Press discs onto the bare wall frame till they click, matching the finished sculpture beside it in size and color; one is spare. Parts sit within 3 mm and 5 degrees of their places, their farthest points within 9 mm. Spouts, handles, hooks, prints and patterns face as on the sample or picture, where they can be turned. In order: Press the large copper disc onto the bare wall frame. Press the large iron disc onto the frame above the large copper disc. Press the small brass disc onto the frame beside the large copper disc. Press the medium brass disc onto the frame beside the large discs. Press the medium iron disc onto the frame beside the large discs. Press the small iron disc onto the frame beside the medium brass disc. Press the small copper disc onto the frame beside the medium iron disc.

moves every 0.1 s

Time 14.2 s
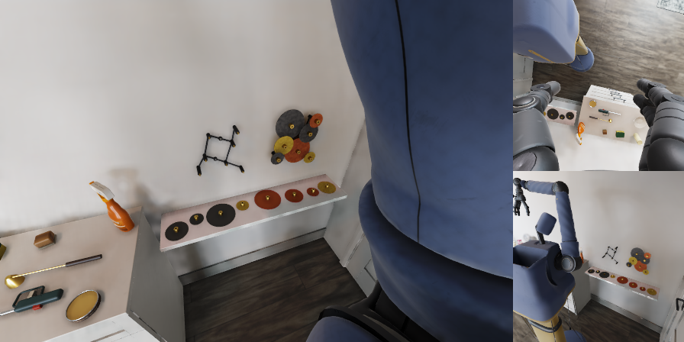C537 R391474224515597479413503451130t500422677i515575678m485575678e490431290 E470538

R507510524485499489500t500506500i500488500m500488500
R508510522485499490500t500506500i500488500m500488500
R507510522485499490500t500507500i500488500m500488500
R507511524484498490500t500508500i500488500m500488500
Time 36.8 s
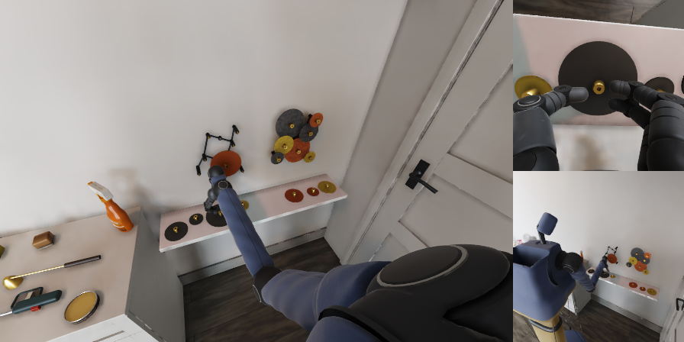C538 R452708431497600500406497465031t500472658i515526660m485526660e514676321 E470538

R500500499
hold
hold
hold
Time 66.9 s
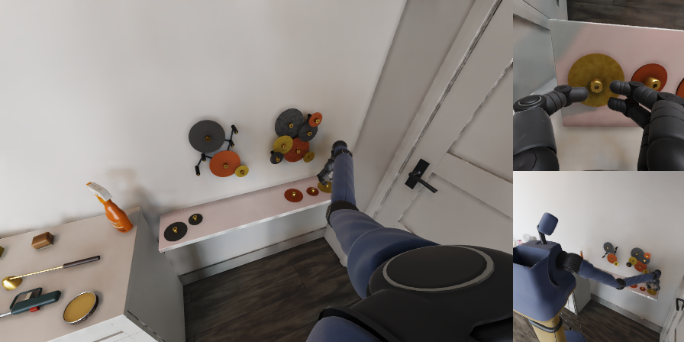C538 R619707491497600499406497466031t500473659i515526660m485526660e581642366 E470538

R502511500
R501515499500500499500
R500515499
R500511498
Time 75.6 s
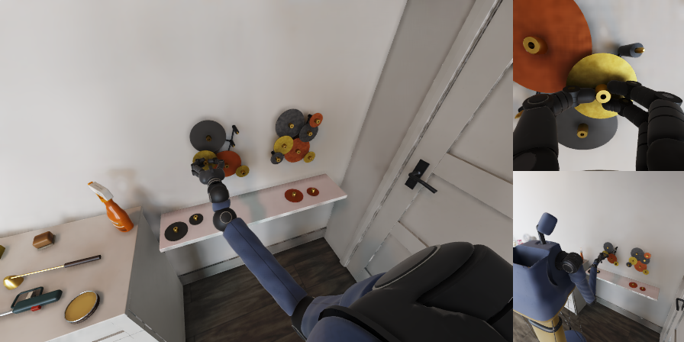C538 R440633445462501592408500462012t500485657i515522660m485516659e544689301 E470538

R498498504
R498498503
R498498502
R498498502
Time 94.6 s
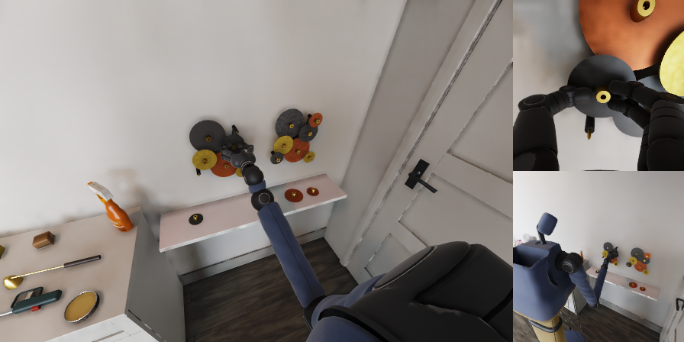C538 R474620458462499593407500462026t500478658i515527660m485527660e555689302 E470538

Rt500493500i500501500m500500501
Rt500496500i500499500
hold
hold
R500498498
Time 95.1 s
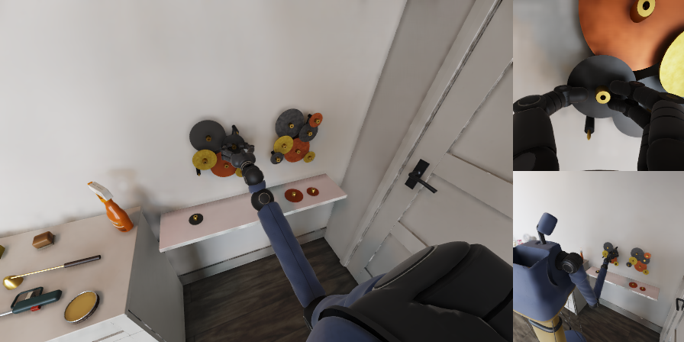C538 R474620458462500593407500462031t500473658i515526660m485526660e555689302 E470538

R500498497
R500498497
R501498494
R502499489499500500500
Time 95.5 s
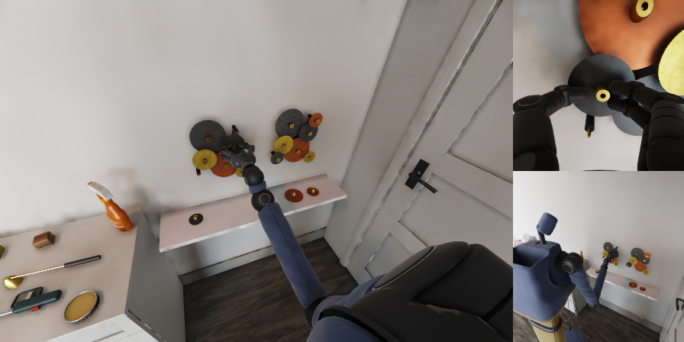C538 R475620457462500593407500462031t500473658i515526660m485526660e555689302 E470538

R501505479494499498500
R497513467488498496500
R487524464482497494500
R474536469478497493500e485501500
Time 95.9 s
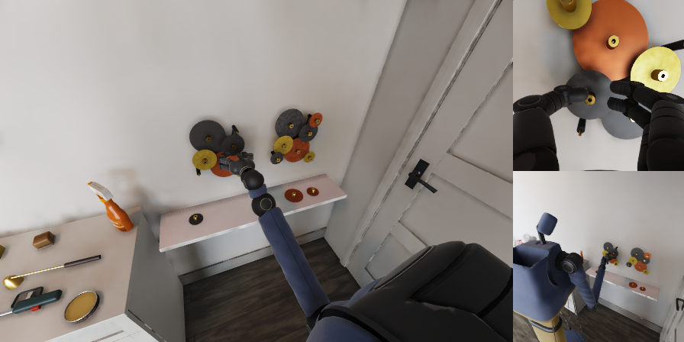C538 R472628445460520590408498460031t500473658i515526660m485526660e556690298 E470538

R465544476475497492500e472499507
R460547481474497492500e462497510
R460546482474497491500
R461546482474498491500
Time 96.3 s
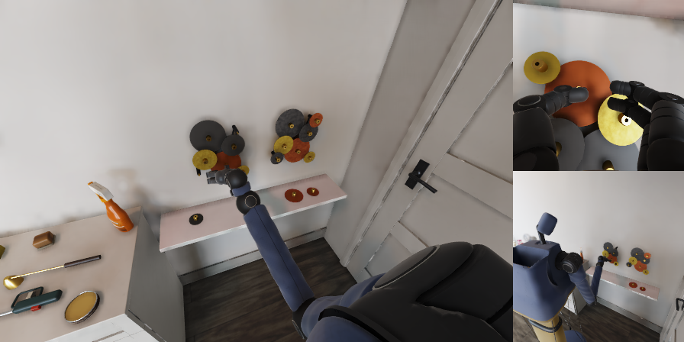C538 R457651437462555574409494458031t500473658i515526660m485526660e546689301 E470538

R460545482474498491500
R460545482475499491500
R459545482475500491500
R460547483475501490500
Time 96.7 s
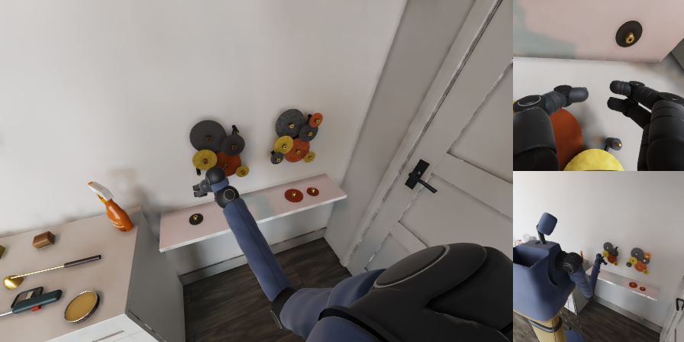C538 R441672430471582550408491461031t500473658i515526660m485526660e528686307 E470538

R460547484475501489500
R461547484475501488500
R464545486477501489500
R468544489479500489500
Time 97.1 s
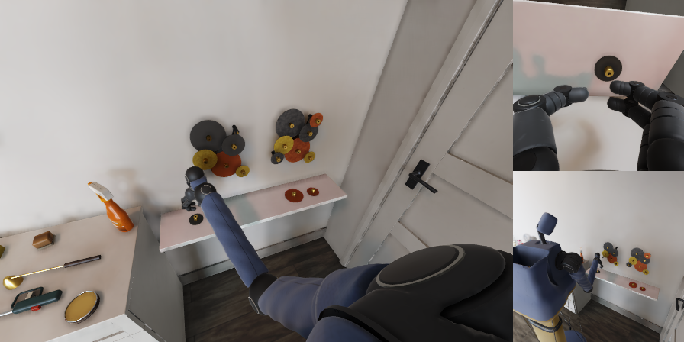C538 R426693423487597519406494465031t500473658i515526660m485526660e510678315 E470538

R476539493482500491500
R483533498485500493500
R491524501491500495500
R495514502495500497500
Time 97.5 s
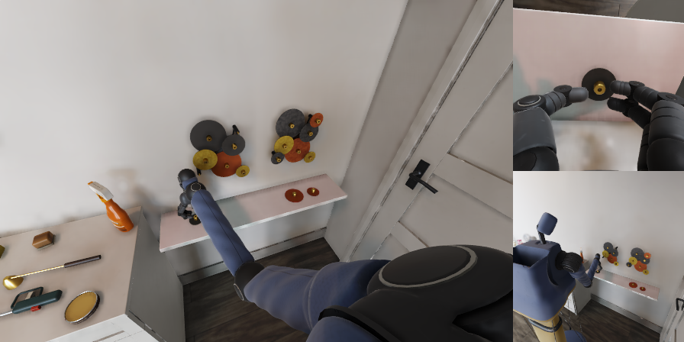C538 R420707423497600499406497466031t500473658i515526660m485526660e499670321 E470538

R499506501
R500501500
hold
hold
hold
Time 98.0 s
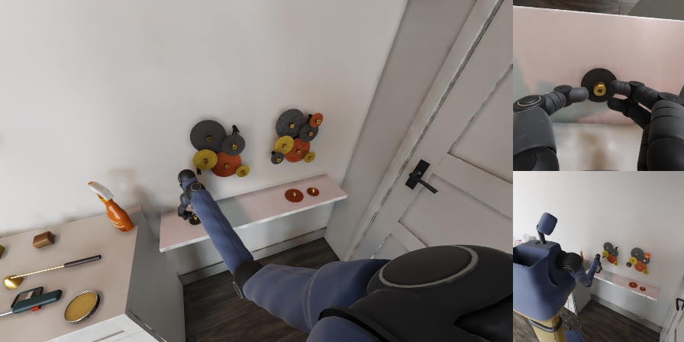C538 R419708423497600499406497466031t500473658i515526660m485526660e497670322 E470538

R498503501
R497507502
R497512502
R498515501501500500500
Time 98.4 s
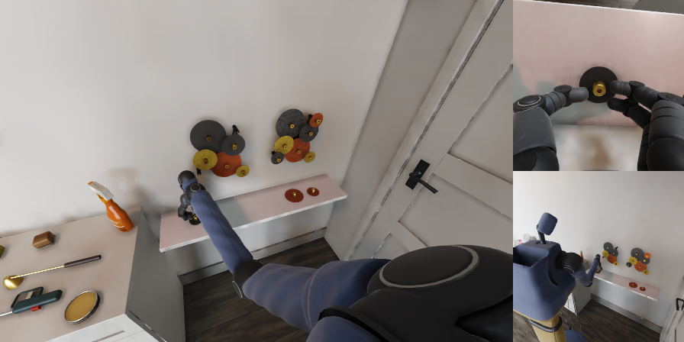C538 R419712425497600498406497466031t500473658i515526660m485526660e497669323 E470538

R499515500
R500513499
R499508499
R500504498
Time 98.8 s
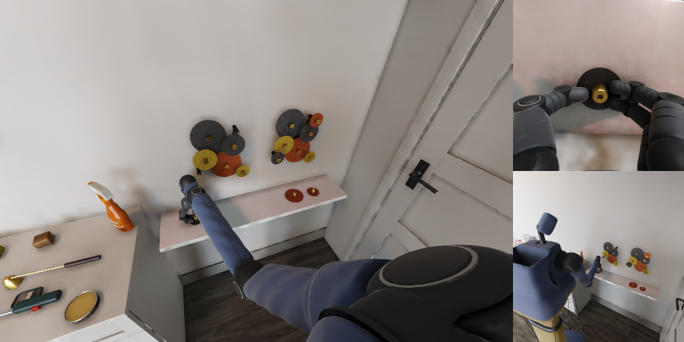C538 R418718425497600499406497466031t500473658i515526660m485526660e498670322 E470538

R500501498
hold
Rt500500501
hold
Rt500504501i500496500m500496500
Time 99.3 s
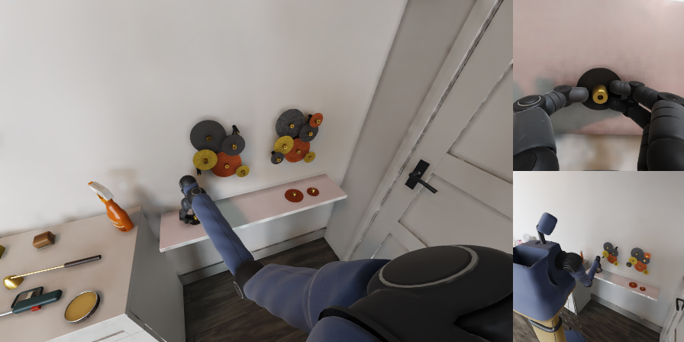C538 R418718425497600499406497466030t500473658i515526660m485526660e498670323 E470538

Ri500495500m500495500
Rt500504501m500495500
Ri500495500m500499500
Rt500502501i500499500m500501500
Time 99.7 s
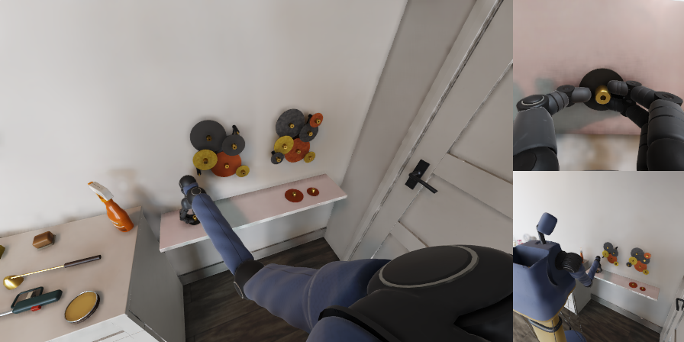C538 R418718425497600499406497466022t500477658i515522660m485522660e498670323 E470538

Rt500502501i500501500
Rt500503501i500501500
Rt500503501
hold
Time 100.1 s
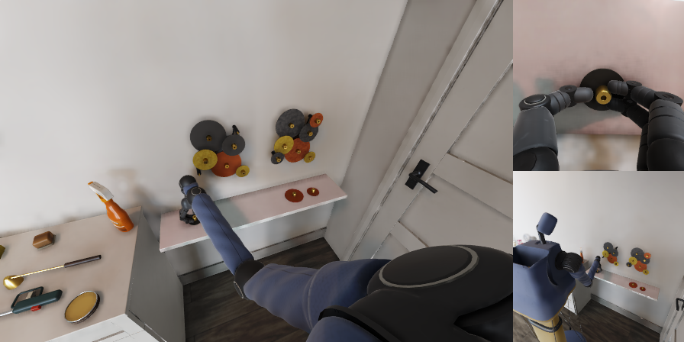C538 R418718425497600499406497466020t500481658i515523660m485523660e498670323 E470538

Rt500503501
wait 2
Rt500502501
Rt500502500
hold
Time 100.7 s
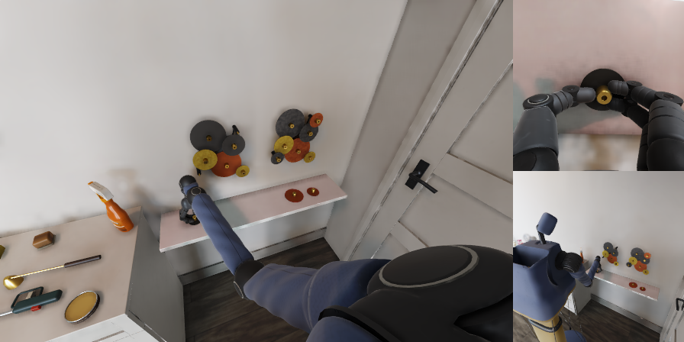C538 R418718425497600499406497466016t500485658i515523660m485524660e498670323 E470538

Rt500502500
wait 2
Rt500498499i500498499m500498499
Rt500502498i500494498m500494498
Rt500506495i500491496m500491496
Rt500508496
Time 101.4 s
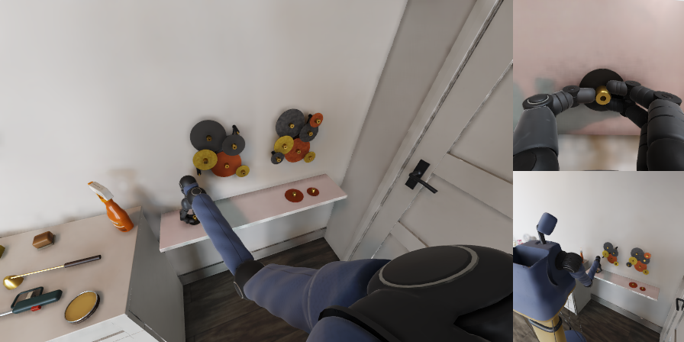C538 R418718425497600499406497466013t500485657i515521659m485520659e498670322 E470538

R500498498m500494498
R500493498501500501500
R501486497504500503500
R503478496509500506500t500508496i500492497
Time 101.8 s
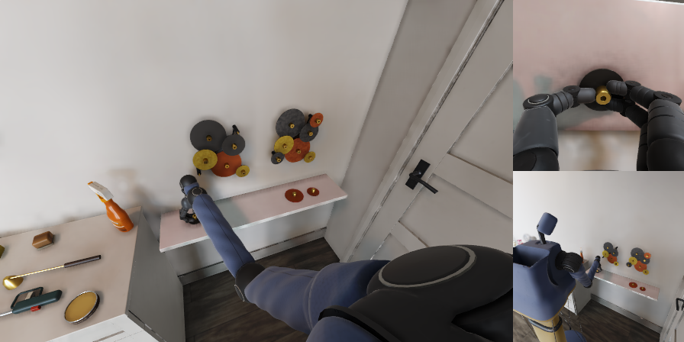C538 R419715424494600503406496466013t500485657i515521659m485521659e499671320 E470538

R505472495514500510500
R508467494518499513500
R510464495521498515500
R512462496523498515500
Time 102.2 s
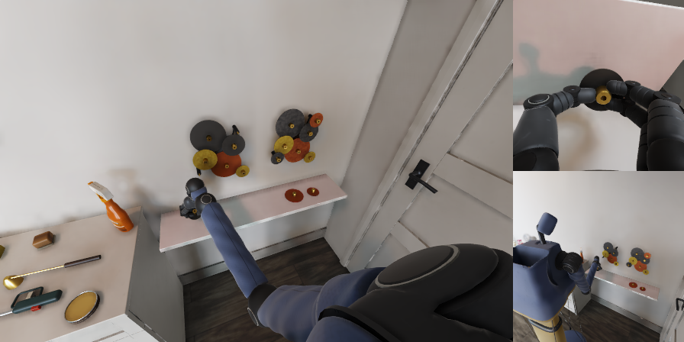C538 R421701423475592529409487462013t500486657i515521660m485521660e510681308 E470538

R513462497524498514500
R514462498524498513500e544519473
R514462499525498512500e550515481
R513462499526499510500e559511491
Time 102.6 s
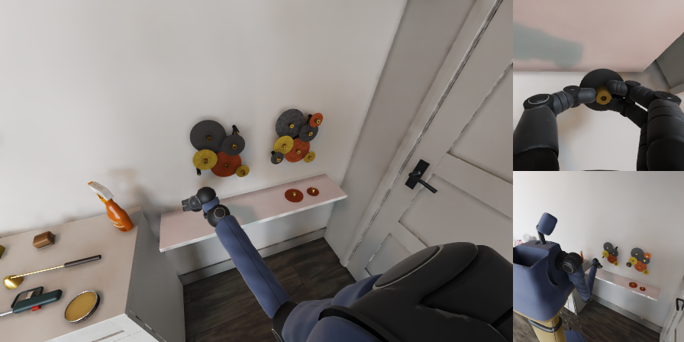C538 R426684423459571557412486454013t500486657i515521660m485521660e529689297 E470538

R513462499527501509500e568505504
R513463498527502508500e561502506
R513463499528503508500e545501499
R511463500527505507500e528501493
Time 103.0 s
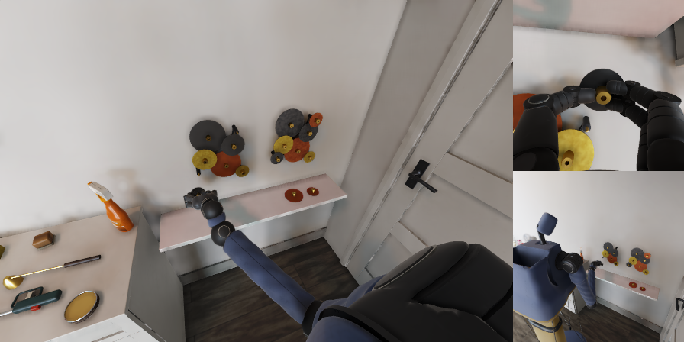C538 R431668423454540579412493453013t500486657i515521660m485521660e552690298 E470538

R510464502527506507500e518501492
R508466505526507507500
R507470509523507507500
R503476513517506505500
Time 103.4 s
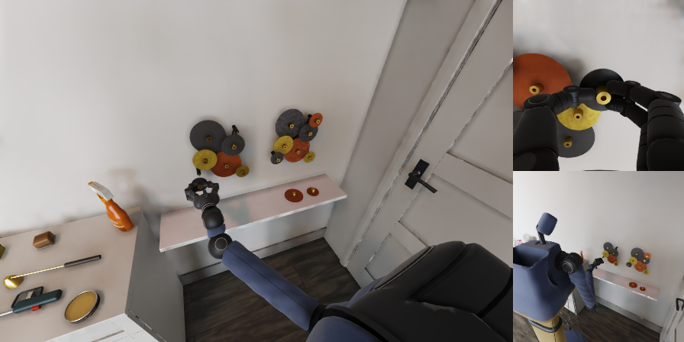C538 R434654427459508591409499459013t500486657i515521660m485521660e556691296 E470538

R500482517511504503500
R497489515506502502500
R497494511
R498497505
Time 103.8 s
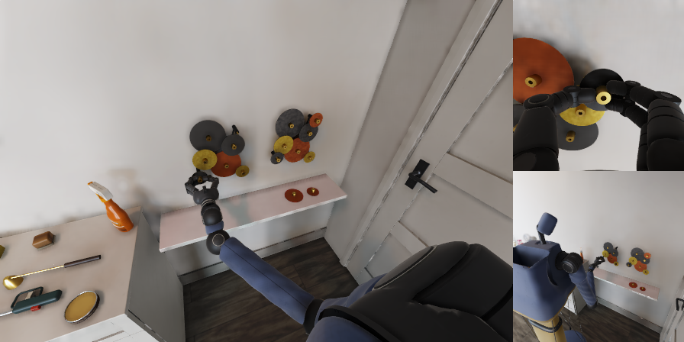C538 R434650433462500592408500462013t500486657i515521660m485521660e554690299 E470538

hold
hold
hold
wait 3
R500498499
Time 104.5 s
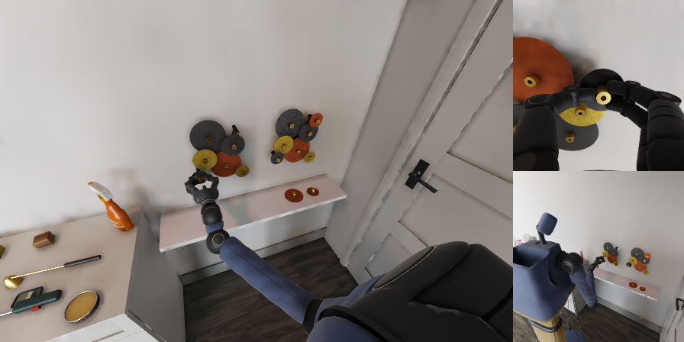C538 R434650433462500592408500462013t500486657i515521660m485521660e553690300 E470538

R499497500500500499500
R498497502499500499500
R498497503
R498498504
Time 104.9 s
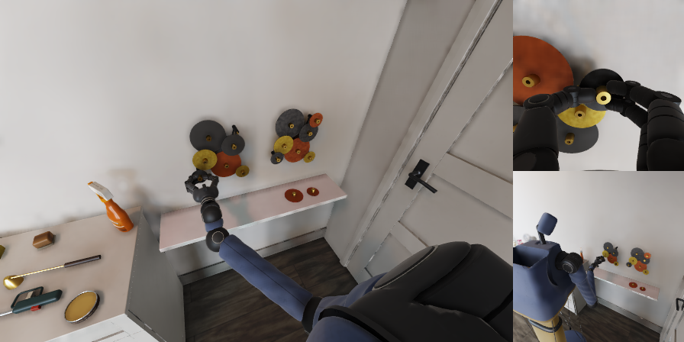C538 R433650435462501592408500462013t500486657i515521660m485521660e553689301 E470538

R498498504
R498498504
R497498503
R497499503
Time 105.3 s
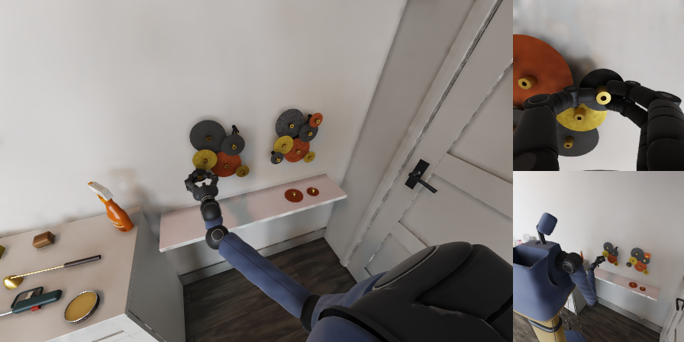C538 R432650437462501592408500462013t500486657i515521660m485521660e552689303 E470538

R497498503
R498498503
R498498503
R499499503t500507497i500491496m500493497
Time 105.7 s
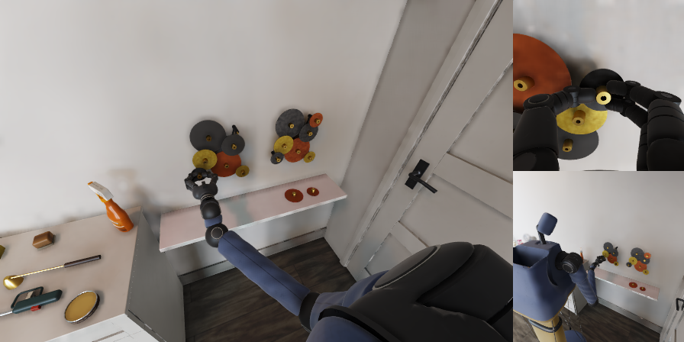C538 R431650439462501592408500462013t500486657i515521660m485521659e551688304 E470538

R498498502
R498498503
R498498504
R497498506
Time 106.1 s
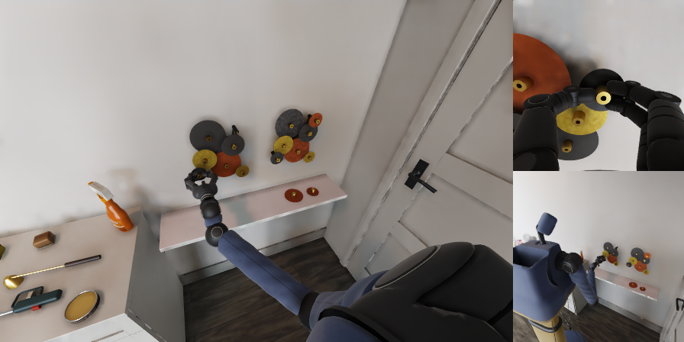C537 R431650440462501592408500462013t500486657i515521660m485521659e550688305 E470538

R497498507
R497498508
R497498509
R496498511
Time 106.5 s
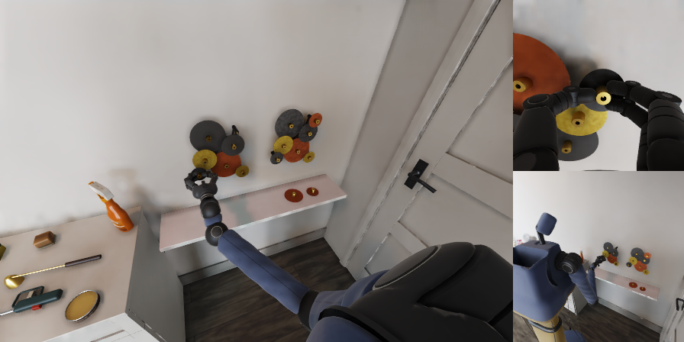C537 R431650441462501592408500462013t500485656i515521659m485521658e550688306 E470538

R499499499
R500499499
hold
hold
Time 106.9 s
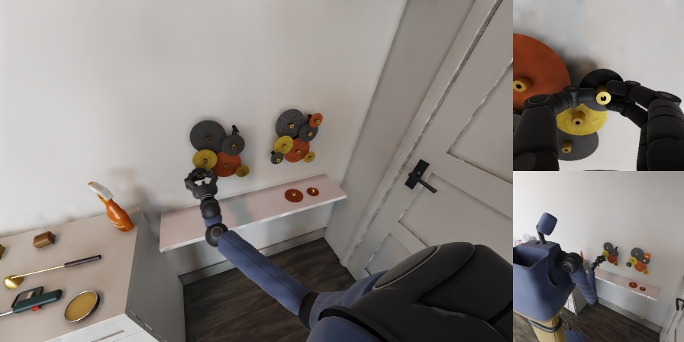C538 R431650440462501592408500462013t500486657i515521660m485521659e550688305 E470538

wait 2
R500498498
R501498496
R501498496
R501498496
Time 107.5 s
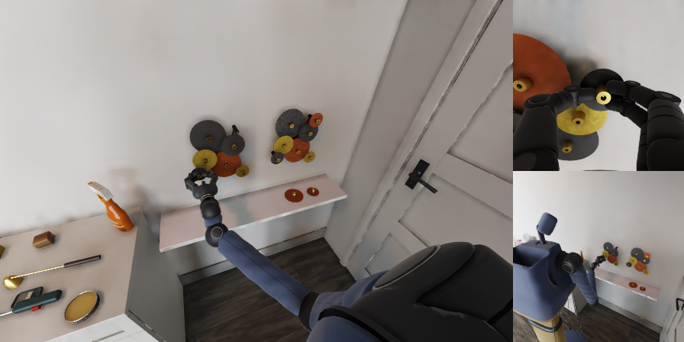C538 R432650439462501592408500462012t500486657i515521660m485521660e551688304 E470538

hold
hold
R500498498
hold
hold
hold
R500498498
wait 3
Rt500505497i500494497m500495497
R500498497t500501499i500498499m500498499
R501498496t500499500i500501500m500501500
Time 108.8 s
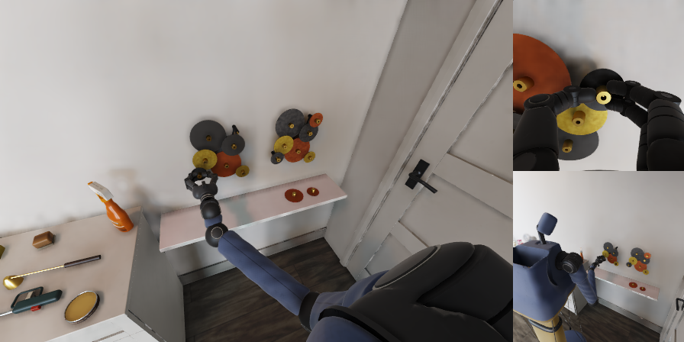C538 R432650439462501592408500462013t500485658i515521660m485521660e551688304 E470538

Rt500497500i500502500m500502500
R501498496t500496500i500504500m500504500
Rt500494501i500504500m500505500
Rt500491501i500506499m500506500
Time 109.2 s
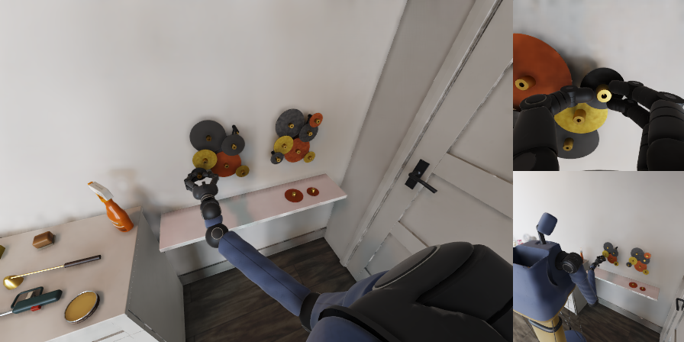C538 R432650439462501592408500462022t500481658i515526661m485525660e551689304 E470538

Rt500492500i500504499m500503500
R499499499t500494500i500500499m500499500
Ri500498500m500498500
hold
hold
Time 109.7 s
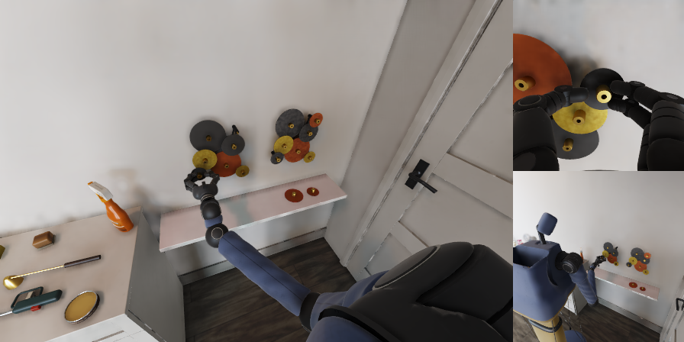C538 R432650439462501592408500462030t500473658i515527660m485526660e551689304 E470538

Rt500499500
R500499497
R501499495
R503499492
R508499488499501499500
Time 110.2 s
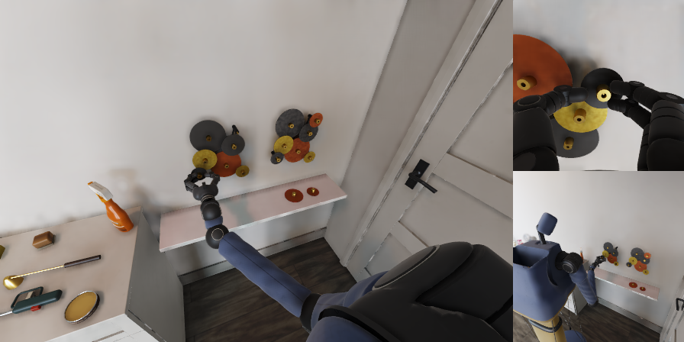C538 R433650437462502592408500462031t500472658i515526660m485526660e552689303 E470538

R522502483495503498500
R536506483491505496500
R550510491488507495500
R557513502486508494500
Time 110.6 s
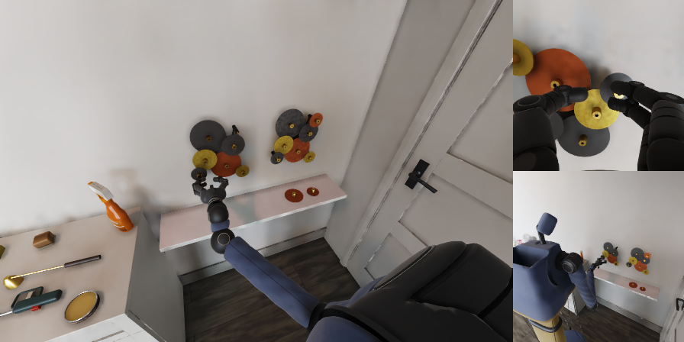C538 R447653432468514594405501467031t500472658i515526660m485526660e557691296 E470538

R560515511486508493500
R560515516486508492500
R559515517485507492500
R559514517485507492500
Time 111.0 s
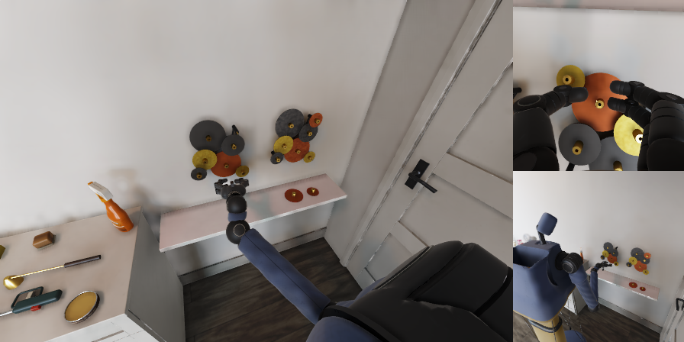C538 R472661438480536591403505477031t500472658i515526660m485526660e565689298 E470538

R559514518485506492500
R559514518485505492500e516493517
R559514518485504493500e511495512
R558515518485503493500e501498506
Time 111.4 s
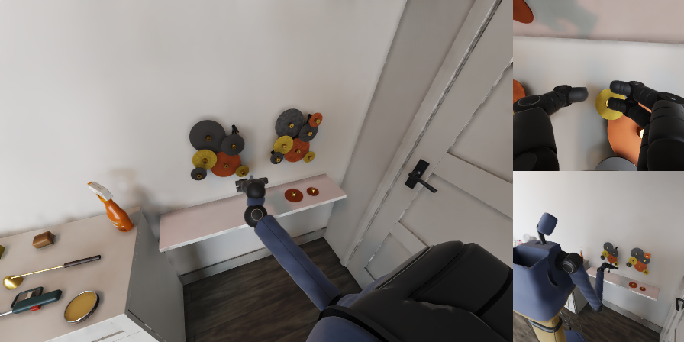C538 R497668446491556583402512481031t500472658i515526660m485526660e572687303 E470538

R558514518485502493500e486501502
R557514517485501494500e473502502
R556515517484501495500e468501507
R557516518484500495500e471497516
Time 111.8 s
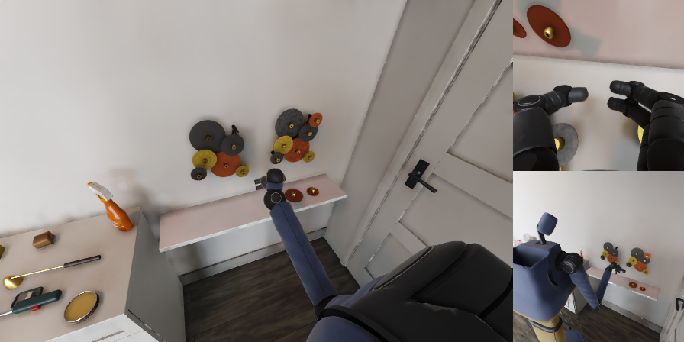C538 R522675454498573568403516480031t500472658i515526660m485526660e562688303 E470538

R558515519484499496500e476493525
R558515519484499496500e486490532
R558514518484499497500e495486538
R559514518484499498500e503482543
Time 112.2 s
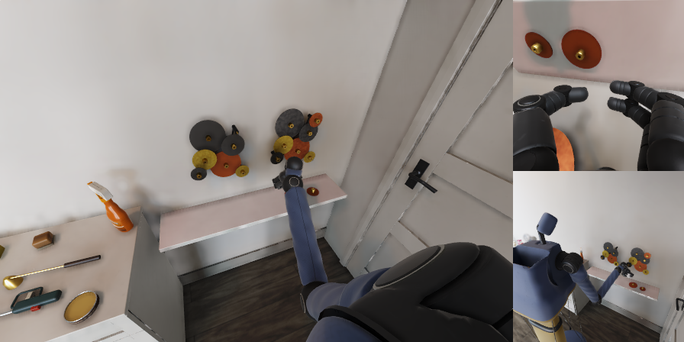C538 R548683462501587549405516474031t500472658i515526660m485526660e553685314 E470538

R558514519484498499500
R558514520483498499500
R557515519483499500500
R556517519483499500500
